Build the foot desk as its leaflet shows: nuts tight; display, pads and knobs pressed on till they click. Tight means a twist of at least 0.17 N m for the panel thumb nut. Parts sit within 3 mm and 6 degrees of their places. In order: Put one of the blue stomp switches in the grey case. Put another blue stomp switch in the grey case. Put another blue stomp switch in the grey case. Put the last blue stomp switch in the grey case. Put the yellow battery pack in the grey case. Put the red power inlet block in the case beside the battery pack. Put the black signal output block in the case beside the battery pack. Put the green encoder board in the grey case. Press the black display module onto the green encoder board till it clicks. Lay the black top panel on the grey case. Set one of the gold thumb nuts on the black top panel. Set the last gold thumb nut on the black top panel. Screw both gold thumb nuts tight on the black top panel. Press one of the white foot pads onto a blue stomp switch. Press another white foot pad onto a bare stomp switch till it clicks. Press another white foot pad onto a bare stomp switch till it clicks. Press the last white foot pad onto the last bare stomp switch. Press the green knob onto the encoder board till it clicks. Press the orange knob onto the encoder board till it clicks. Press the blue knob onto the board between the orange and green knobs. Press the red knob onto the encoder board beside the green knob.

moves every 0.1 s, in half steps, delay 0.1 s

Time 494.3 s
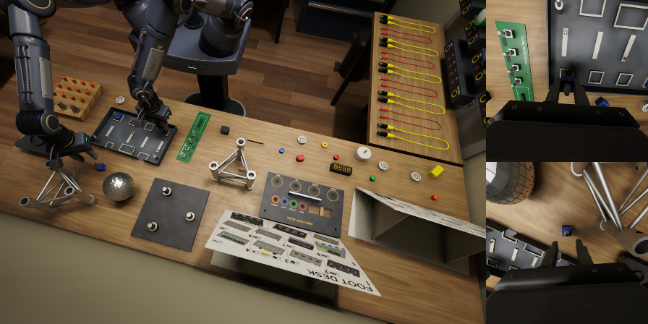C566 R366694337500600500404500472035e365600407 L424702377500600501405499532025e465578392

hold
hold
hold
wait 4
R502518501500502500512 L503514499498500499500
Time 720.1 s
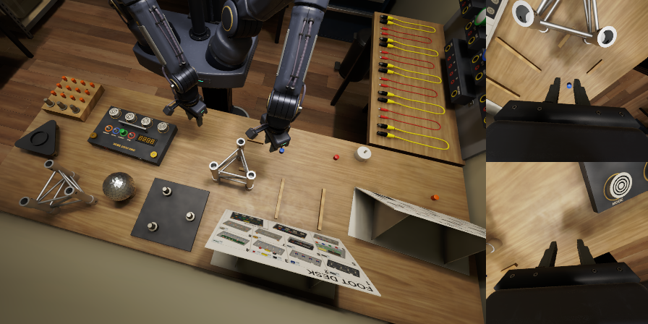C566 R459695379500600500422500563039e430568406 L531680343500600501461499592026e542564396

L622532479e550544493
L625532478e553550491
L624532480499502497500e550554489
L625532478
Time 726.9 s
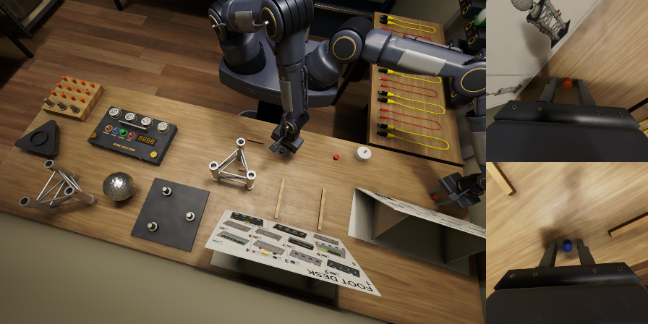C566 R546714356500600500422500563039e525582375 L691714306500600500465500594040e656613363

hold
L498496503
hold
R499498502498502499461 L499496502498500499460
L499498502
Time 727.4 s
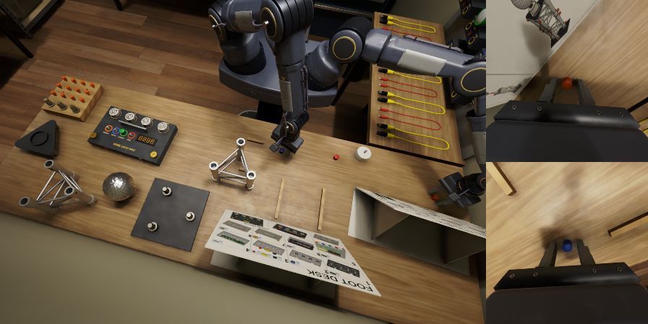C566 R546714356500600500422500563039e525582375 L691714307500600500465500594040e657613364

R499498502500500500500
hold
hold
hold
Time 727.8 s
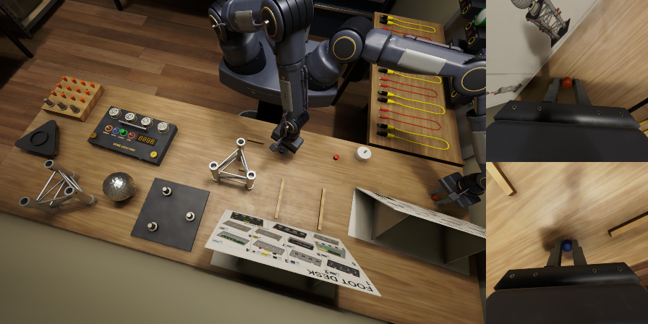C566 R546714356500600500422500563018e525582375 L691714307500600500465500594018e657613364

R498496503 L498494503
R494474503 L494472503
R485450503500502500500 L482448504
R459430504500504500500 L448436510500498500500
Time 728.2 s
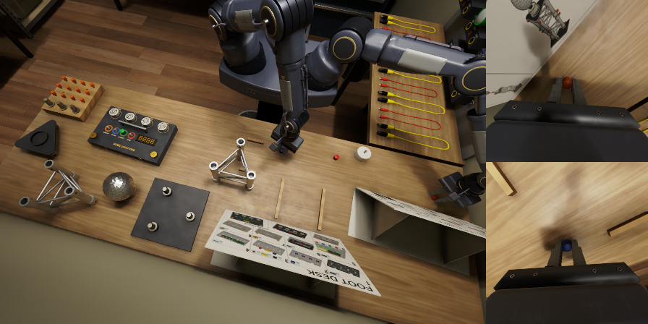C566 R545710356500600500422500563018e522578377 L691710307500600500465500594018e656608365

R433422506500506500500 L413442516
R413418508500508500500 L389448518
R403416510500510500500 L376454520500498500500
R398416509500510500500 L371458522
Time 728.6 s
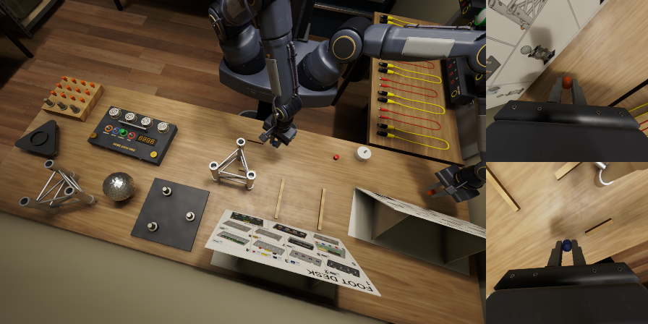C566 R531694357500600500426500567018e506564385 L673699309501600500464501593018e649589367

R399418508500510500500e397446557 L374460521
R397422508502510501500 L374460521501498503500
R394434509502510501500 L375460519
R388464508502510501500 L376462520502498501500
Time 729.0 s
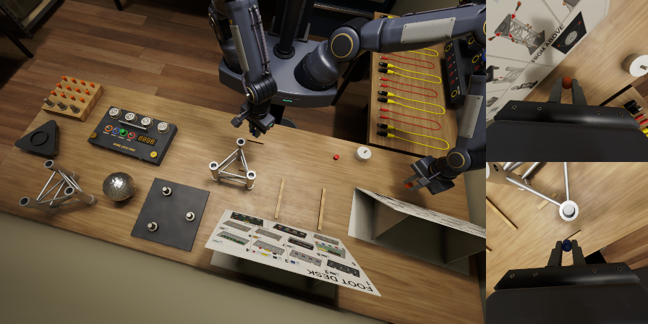C566 R510678358501600500431501572018e485553398 L646691314500600500462500593018e639575369

R380494509500512500500 L376462520500498500500e458458506
R373514509499514502500 L374460521
R371520510499514502500 L372460520500498500500
R373522509500512500500 L376462520
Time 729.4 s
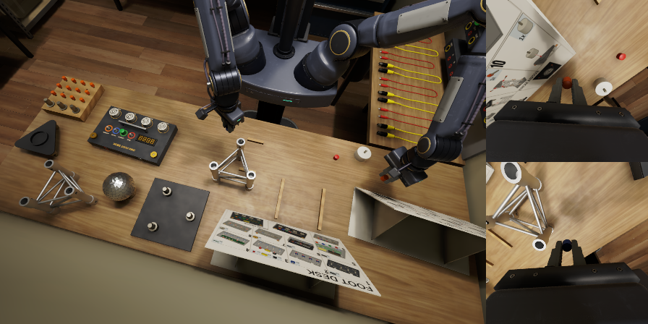C566 R485677360501600500437500578018e473553403 L621683318501600499461501592018e630566370

R372522508500512500500 L374460521
R373522509499512502500 L384462519501498503500
R375522510499512502500 L399468517
R376522508500512500500 L419476514
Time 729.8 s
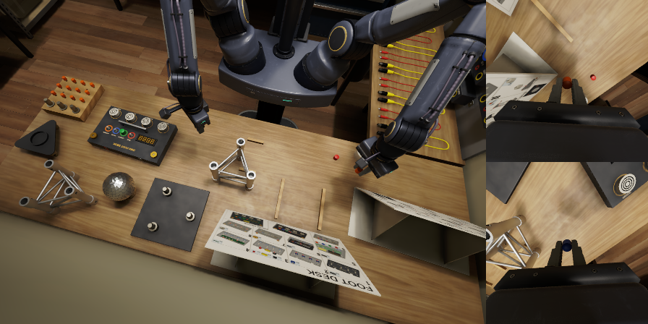C566 R459682362501600500444500583018e460557404 L596676322500600500460500592018e621561371

R376522508500512500500 L436480512500500500500
R388520508499512502500 L461486508
R395518508499510502500 L476492505
R418512507499508502500
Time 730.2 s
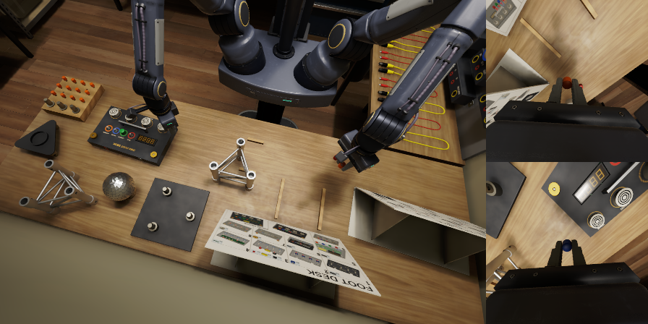C566 R437686363501600500451500587018e452562404 L585673323500600500460500591018e618560370

R435510505500506500500
R461506504500504500500 L502498501
R477502503
hold
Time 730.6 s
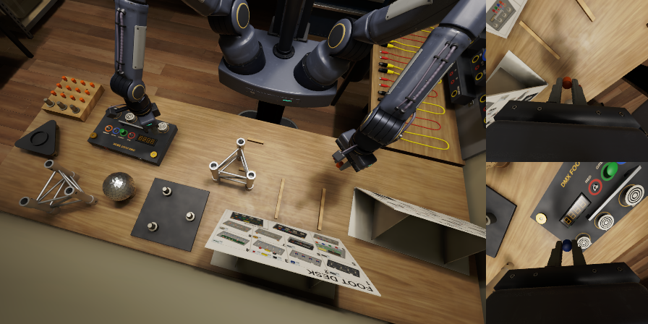C566 R422688364501600500455500589018e445566404 L584672323500600500460500591018e618560370

hold
hold
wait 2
R503500499 L503500502
R504500500
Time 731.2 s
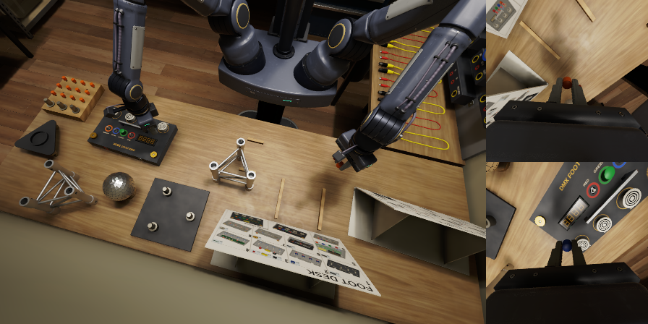C566 R422688365501600500455500589018e445566404 L584672323500600500460500591018e618560370

hold
hold
hold
B500498500
B499492500
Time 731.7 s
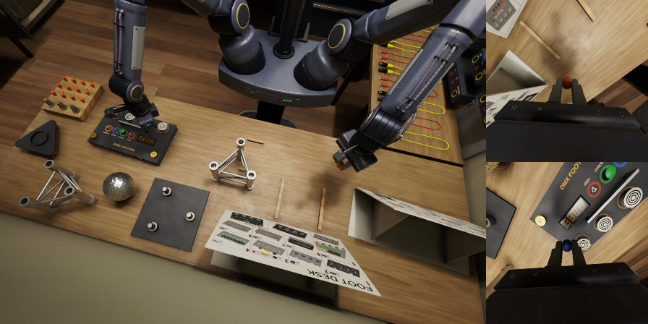C566 R422688364501600500455500589018e445566404 L584672323500600500460500591018e618560370

R499498502 B499483500
B498473500
B498464500
B497456500
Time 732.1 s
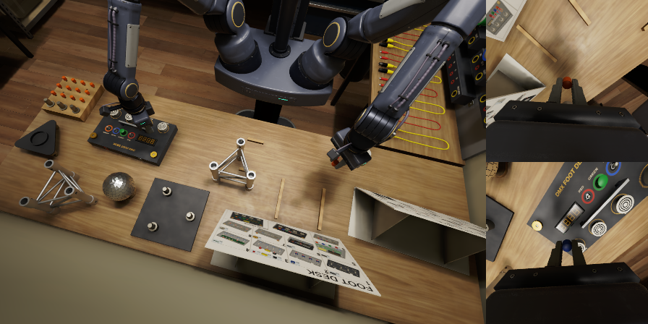C566 R415688367501600500455500589018e436566407 L577672326500600500460500591018e608560373

B496448500
B496442500
B496437500
B495433499
